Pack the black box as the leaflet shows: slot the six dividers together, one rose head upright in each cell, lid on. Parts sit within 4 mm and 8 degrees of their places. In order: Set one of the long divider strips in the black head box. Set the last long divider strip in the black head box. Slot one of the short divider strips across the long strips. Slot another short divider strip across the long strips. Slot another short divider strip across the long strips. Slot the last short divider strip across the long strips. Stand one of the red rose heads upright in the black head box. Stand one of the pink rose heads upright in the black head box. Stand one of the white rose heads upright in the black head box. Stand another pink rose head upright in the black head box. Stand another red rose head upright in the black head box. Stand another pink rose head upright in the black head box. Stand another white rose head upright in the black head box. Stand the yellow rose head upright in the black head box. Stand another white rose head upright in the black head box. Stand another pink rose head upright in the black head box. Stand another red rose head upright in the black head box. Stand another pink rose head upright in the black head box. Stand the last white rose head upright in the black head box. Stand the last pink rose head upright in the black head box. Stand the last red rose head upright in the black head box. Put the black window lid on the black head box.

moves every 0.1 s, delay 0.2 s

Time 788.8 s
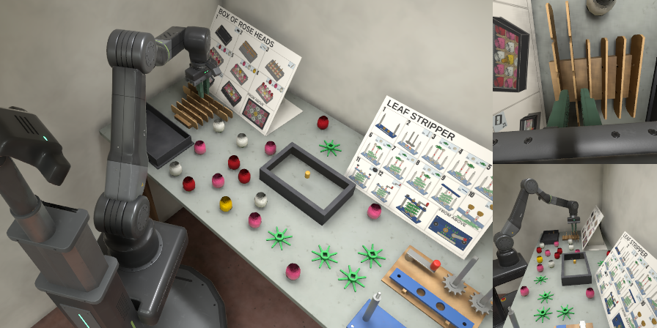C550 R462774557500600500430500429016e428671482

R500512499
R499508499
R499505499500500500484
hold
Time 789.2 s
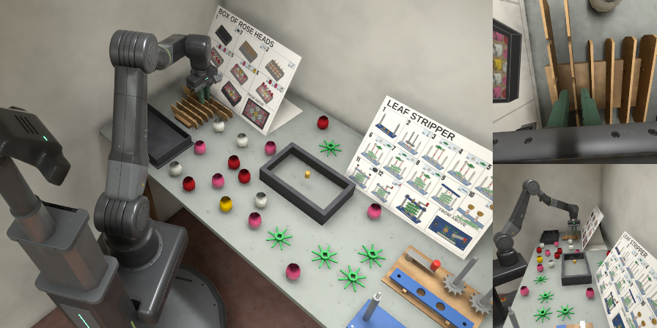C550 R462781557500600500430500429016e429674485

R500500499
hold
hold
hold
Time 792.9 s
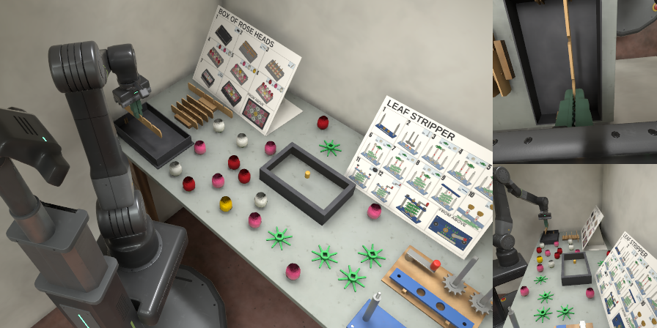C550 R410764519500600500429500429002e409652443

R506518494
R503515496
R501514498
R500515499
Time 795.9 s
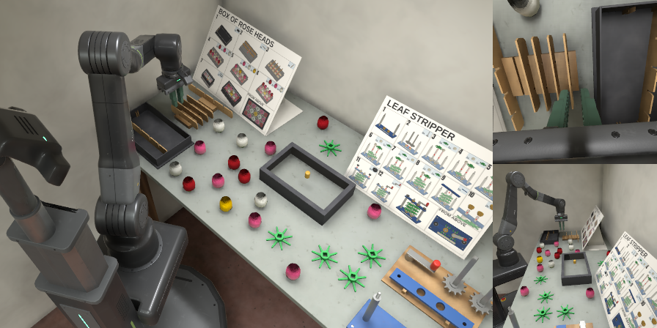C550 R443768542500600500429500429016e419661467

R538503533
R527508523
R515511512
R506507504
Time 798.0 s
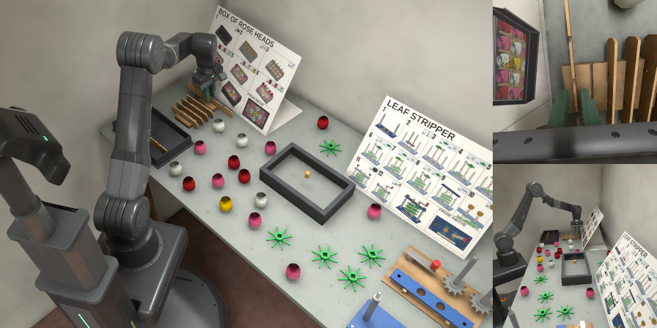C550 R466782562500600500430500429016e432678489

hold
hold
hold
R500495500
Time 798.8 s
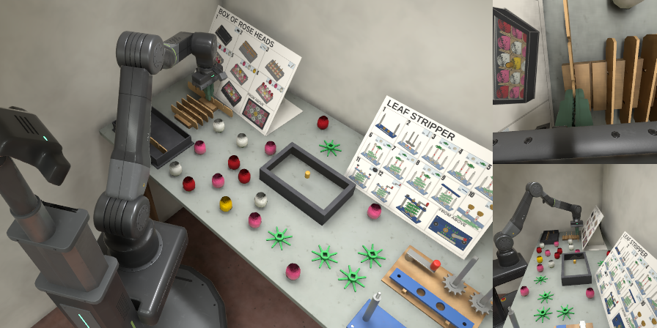C550 R466781562500600500430500429002e432677488

R488472489
R477479480
R465488470
R457495463499501500500
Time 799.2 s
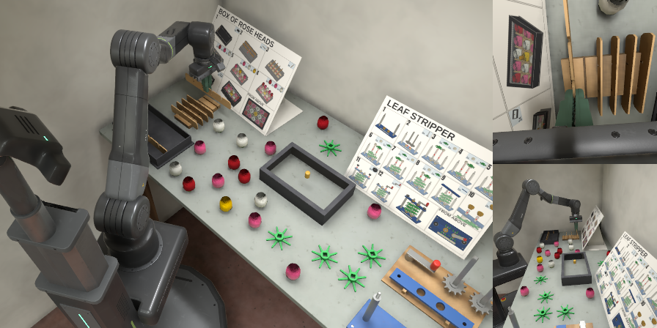C550 R464769560500600501430500429002e429672483

R454498460
R454500460
R454500460
R455501461
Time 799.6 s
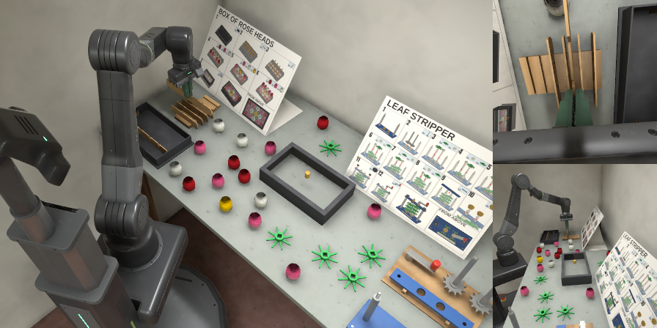C550 R447766545500600500429500429002e420662469

R459503464
R468507472
R481511483
R491511492
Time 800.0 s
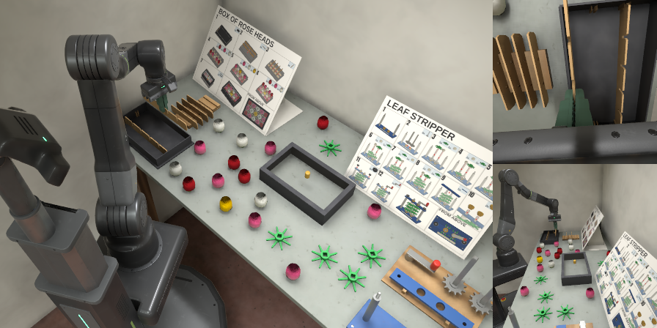C550 R427767529501600500429500429002e413656455

hold
hold
hold
R500504500
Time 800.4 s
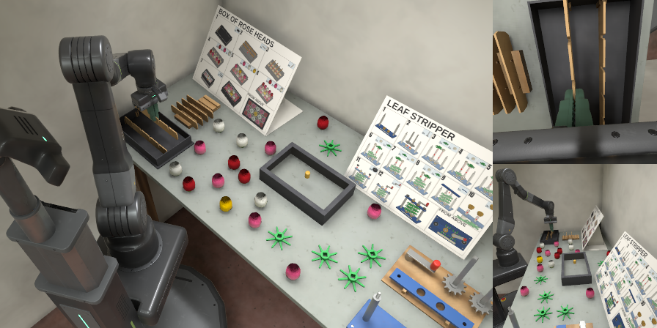C550 R422771525500600500429500429002e411655453

R500509500
R500512499
R501513499
R501514500
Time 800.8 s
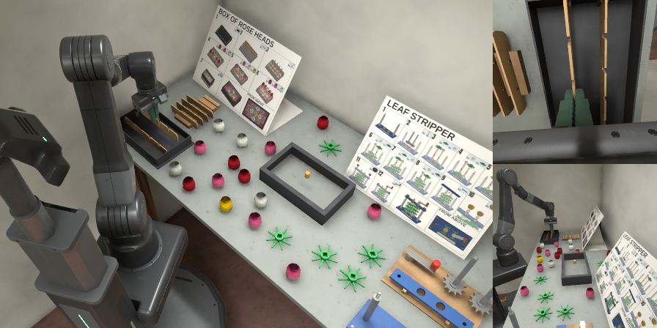C550 R422774525500600500429500429002e411656454

R500515500
R500513499
R500511499
R500507499
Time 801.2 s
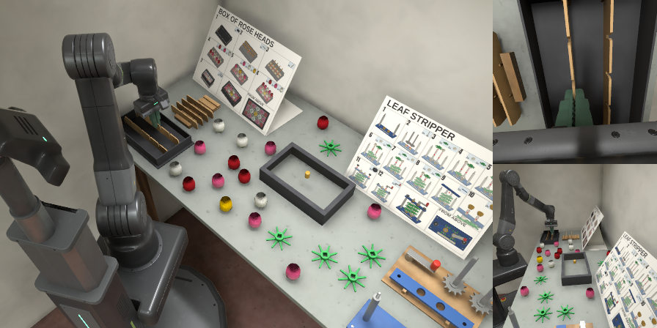C550 R422780525500600500429500429002e411657459

R500504499501500500514
hold
hold
hold
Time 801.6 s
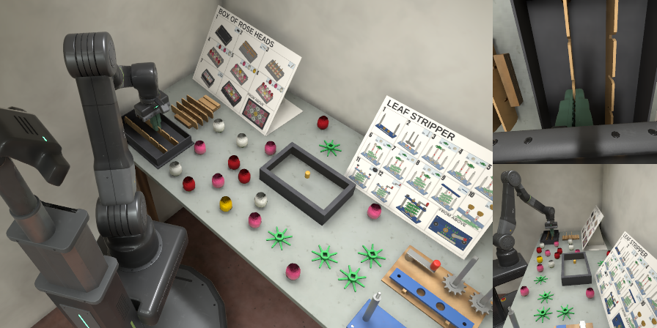C550 R422783525500600500429500429002e411658461

hold
hold
hold
R500495499
R500491499
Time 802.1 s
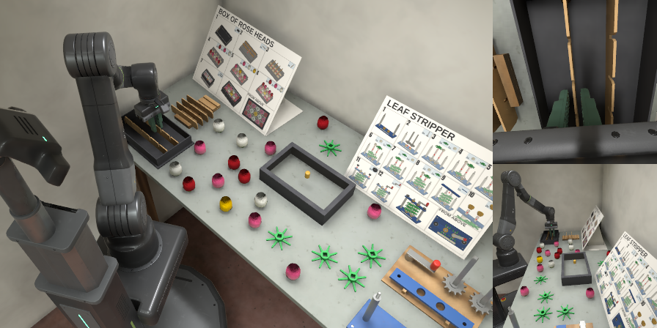C550 R422783525500600500429500429016e411658461

R500487500
R501483500
R505476503
R512473507
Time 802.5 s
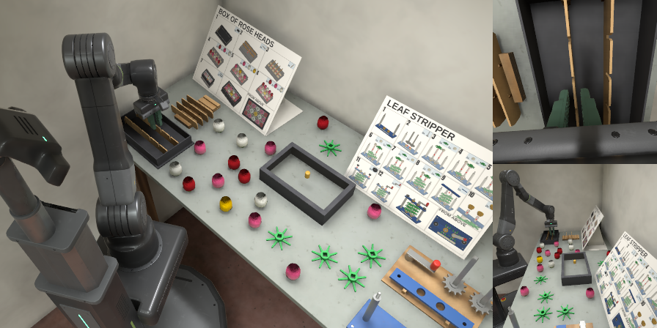C550 R422779525500600500429500429016e411657459

R524479515
R535488522
R540496526
R537501524
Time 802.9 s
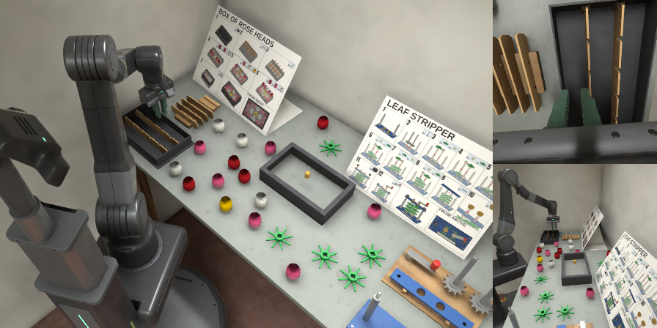C550 R427770528500600501429500429016e413656455

R527506517
R516508510500499499500
R507505504
hold
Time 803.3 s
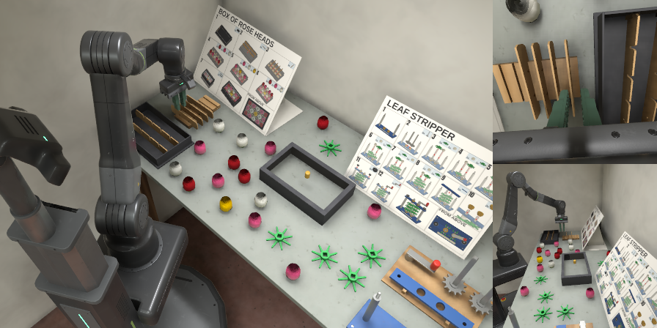C550 R443771539500600500429500429016e419660465

hold
hold
hold
R500505499
R500511498
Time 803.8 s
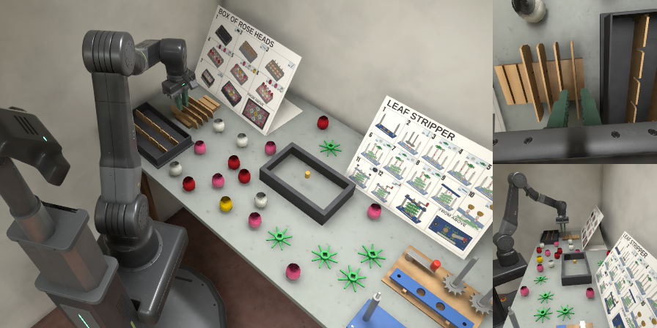C550 R444772539500600500430500429016e420661467

R500516499
R500517499
R500516499
R500513499
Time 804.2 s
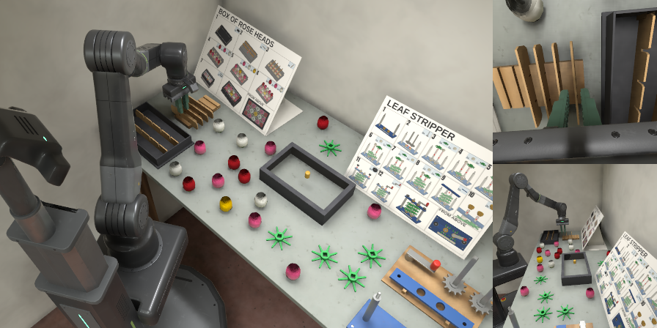C550 R444776539500600500430500429016e420662469

R500508499
R499504499500500500484
R499502499
hold
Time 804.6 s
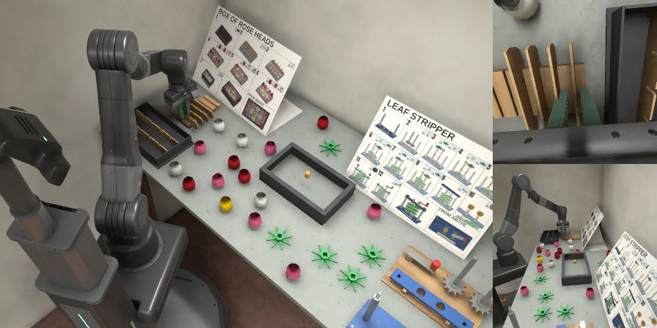C550 R445782539500600500430500429016e420664472

hold
R501498499
R500492499
R500485499
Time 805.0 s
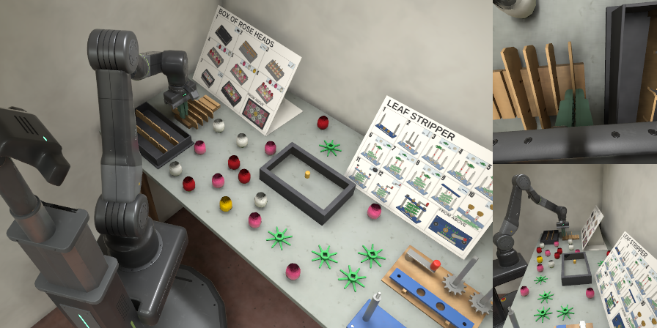C550 R444783539500600500430500429002e420664473

R500477499
R500473500500502500500
R497475499500512500500
R492480498500523500500
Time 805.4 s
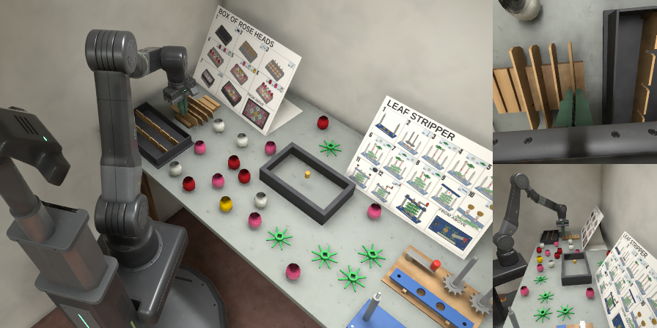C550 R444777539500600500430500429002e420662469

R482485496500530500500
R472489495500533500500
R464493493500534500500
R461497493501535501500
